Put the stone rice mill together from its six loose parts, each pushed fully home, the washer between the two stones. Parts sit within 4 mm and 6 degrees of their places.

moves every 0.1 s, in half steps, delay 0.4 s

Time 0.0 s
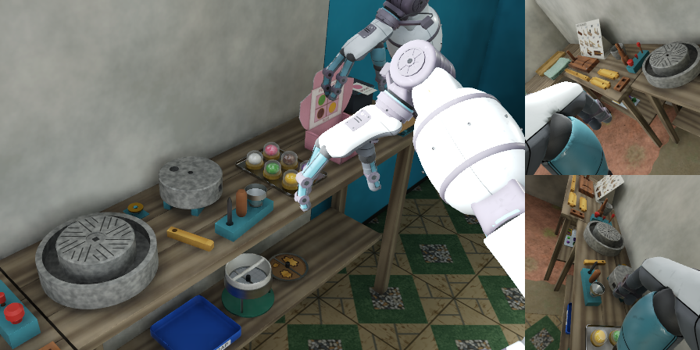C533 R564649579500600500406500467119t521486652i530630654m506630655e629686640 L539647461500600500594500534119t521514652i530370654m506370654e606634371

hold
B501501498
B504505492
B509510483
B514515475
B518520467
B522524460
B526528453
B529531447
B532533442
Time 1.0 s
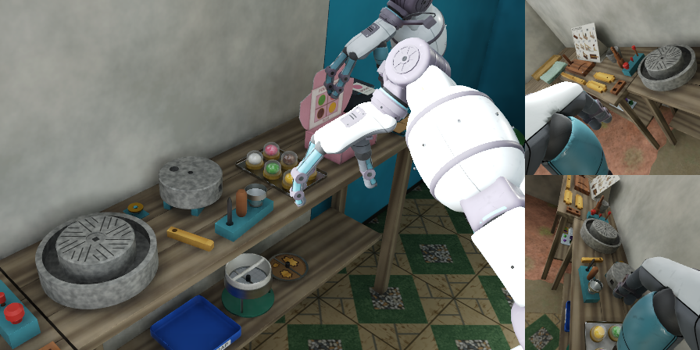C533 R566649581499600500404500471119t521486652i530630654m506630655e634686639 L536647464500600499595500530119t521514652i530370654m506370654e600634371

B534535439
B536536437
B536537436
B536537436
B535536437
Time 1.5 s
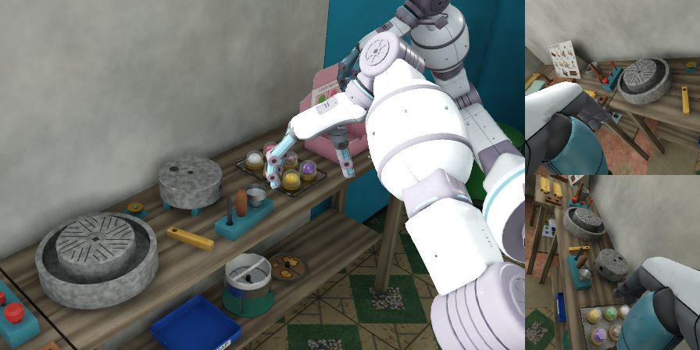C533 R576649586500600500401500488119t521486652i530630654m506630655e653686632 L526647476500600499599500513119t521514652i530370654m506370654e573634374

B534535439
B532533443
B529530448
B526527453
B522524459
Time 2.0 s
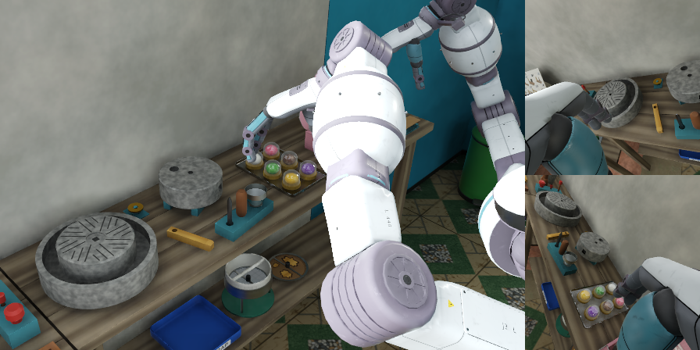C533 R590649591500600500401500511119t521486652i530630654m506630655e675686618 L516647495500600499600500490119t521514652i530370654m506370654e539634385

B518520466
B514515475
B509510483
B504505492
hold
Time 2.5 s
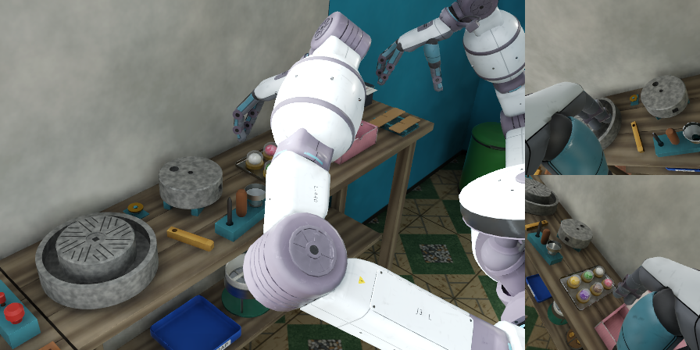C533 R600649592500600501404500527119t521486652i530630654m506630655e690686604 L511647510500600499597500474119t521514652i530370654m506370654e514634399

hold
hold
hold
hold
Ri499500500m500497500
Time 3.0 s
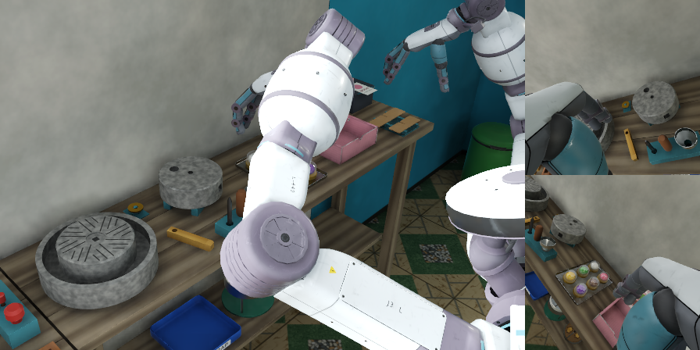C533 R604649592500600500406500534119t521486652i530630654m506630655e694686599 L510647517500600499595500467119t521514652i530370654m506370654e507634404

Ri497500500m500476497
Ri494500500m501442479
Ri493500499m502433450
Rm502455446
Rm502484463
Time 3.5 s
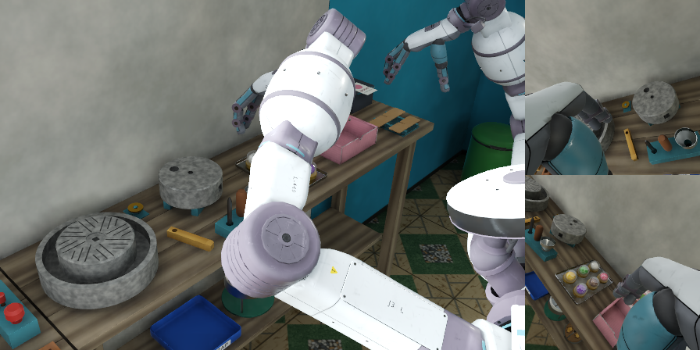C533 R605649592500600500406500534119t521486652i530630654m506630654e694686599 L511647517500600500595500467119t521514652i530370654m506370654e507634404

Rm501497486
Rm500499495
Ri499499500
R494510497498500505500t500504501i499495500m500500499 L491504491501502502500
R485526493497498511500t500507501i500493500e534518486 L479510478503504501500
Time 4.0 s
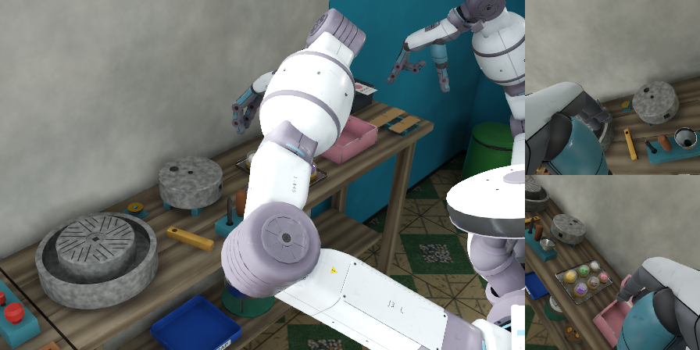C533 R605649592500600500406500534084t521486652i522626654m508555598e694686599 L511647517500600500595500467119t521514652i530370654m506370654e507634404

R472546486494498522500t500510501i500493499e558534473 L459520459505508502500
R462560480491496530500t500510501i500494499 L445526446508510502500
R454570478490496535500t500510500i500493499 L433532436509512504500
R449574478489494538500t500510500i500492500 L429534429509514504500e477558396
R446576477487492539500t500511500i500490500 L426536427510514506500e484560391
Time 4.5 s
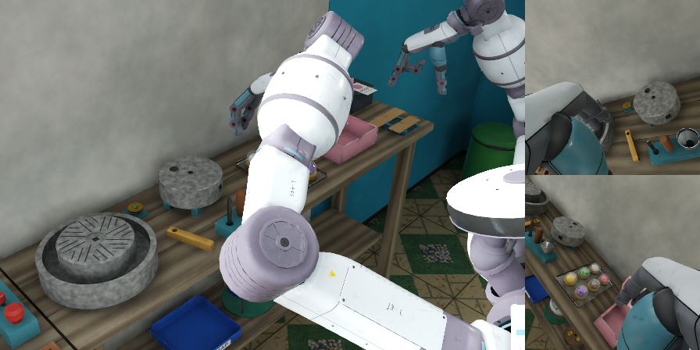C533 R603652592496600500406497533075t521490653i521618656m508554593e697688598 L509648515499600500594501466119t521514652i530370654m506370654e506636402

R445574475488492541500t500511500i500490500 L426536427510514506500e488566395
R444570476488490541500t500510500i500489500 L426536427509514504500e494570396
R442568477487488539500t500510500i501489500 L424538428511514503500e500570400
R439564476487488539500t500510500i500495500e529542466 L424536428511514503500e505566401
R437560477489486538500t500509500i500495500e519536476 L426536427509514504500e512568405
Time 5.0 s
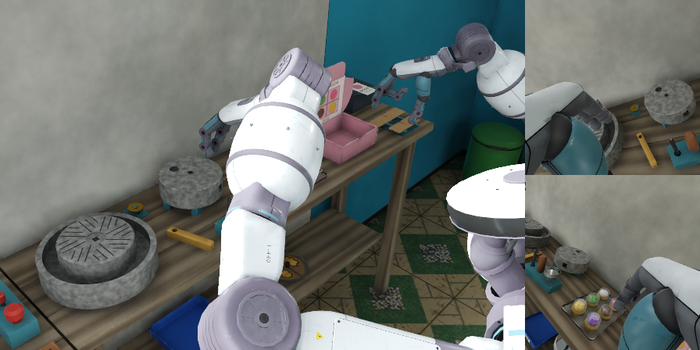C533 R589669586469595491409473530053t522507653i521605655m508554593e717700586 L492656499496600508590507456119t521514652i530370654m506370654e500649378

R436554478489486538500t500502499i500494499 L426534427510514506500e517564411
R431550478488484536500t500498500i500499500 L426538427510512506500e522560415
R429544479490482535500t500501500i500499500 L425536429511512503500e525558420
R429536482492482532500t500504500 L428534430509512504500e527550428
R433528482494482526500i500496500 L435532440509512504500e525544441
